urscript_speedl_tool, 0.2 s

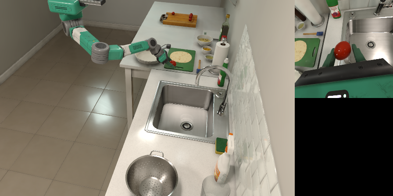R 188 932 1447, 72 69 3, 3 0 -100, 50. Base. Camera 1133, 1 65 76, 100 -2 0

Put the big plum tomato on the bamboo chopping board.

speedl(in_tool([0.000, 0.000, 0.000, 0.00, 0.00, 0.00]), a=5)
rq_move(144)
set_base([-0.022, 0.330, 0.13])
